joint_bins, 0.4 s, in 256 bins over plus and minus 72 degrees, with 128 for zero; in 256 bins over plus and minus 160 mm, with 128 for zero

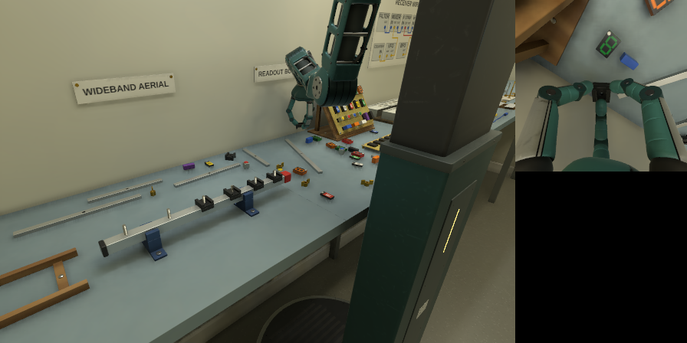R joints 25 8 98 -32 -78 -123, 428 -224 65, 11 -3 -99, -14 99 -5, 27, tips 0 -23 152, 20 12 151, -17 10 151. Torso joints 799. Base. Camera -291 555 368, 71 -56 -44, -62 -78 0

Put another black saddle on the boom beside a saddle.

109 111 152 129 120 118 21 128 128 128 127 127 127 129 128 128 128 128 128 128
